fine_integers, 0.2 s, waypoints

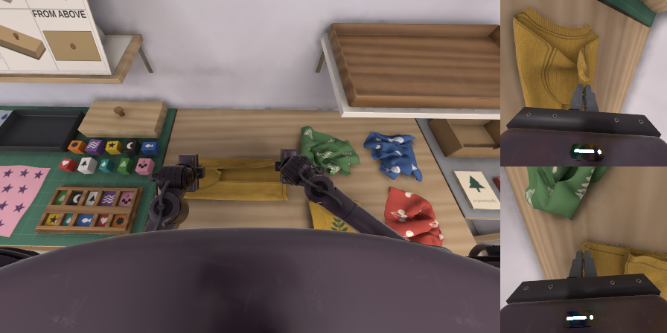R 469 -126 845, 57 0 -82, -82 1 -57, 4. L 430 187 873, 56 0 -83, 83 -1 56, 4. Base. Head 0 62. Camera 117 0 1483, 47 0 -88, 0 -100 0
46885,-12562,84516,-18704,18871,-5857,367,43007,18716,87264,18853,18738,5786,379,0,0,0,24,10823

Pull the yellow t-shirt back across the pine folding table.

46547,-12625,84032,-18389,18533,-6277,344,42181,18684,85988,18522,18416,6213,387,-2,1,0,30,10822
